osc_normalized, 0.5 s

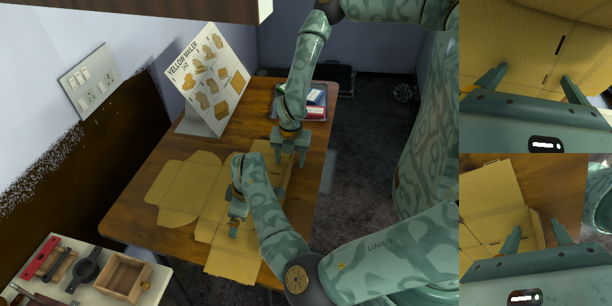R 419 -122 31, 0 0 -100, -100 -2 0, 60. L 514 100 16, 22 0 -98, -1 100 0, 110. Base. Camera 295 527 730, 32 -64 -70, -93 -33 -13

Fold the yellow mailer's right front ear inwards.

[0.366, -0.016, -0.034, 0.000, 0.000, 0.000, -0.01, 0.000, 0.000, 0.000, 0.000, 0.000, 0.000, -1.00, 0.000, 0.000, 0.000]
